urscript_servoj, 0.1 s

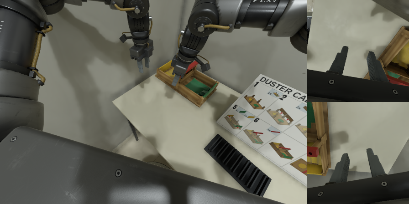R joints 111 2 -104 86 -69 21 96, 532 16 209, 2 14 -99, -99 16 1, 36. L joints 117 20 -117 91 -71 27 50, 565 184 224, -1 -4 -100, 94 -33 0, 40. Torso joints 758. Head 15 55. Camera 120 18 593, 56 15 -82, 26 -97 0
servoj([1.9307, 0.0325, -1.8185, 1.4972, -1.2099, 0.3699, 1.6773]) # right
rq_move(171) # right
servoj([2.0503, 0.3572, -2.0366, 1.5855, -1.2430, 0.4644, 0.8682]) # left
rq_move(163) # left
set_torso([0.758])
set_head([0.2582, 0.9579])

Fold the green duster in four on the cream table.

servoj([1.9214, 0.0271, -1.8813, 1.4312, -1.1891, 0.4087, 1.4658]) # right
servoj([2.0363, 0.3436, -2.0381, 1.5865, -1.2347, 0.4480, 0.8619]) # left
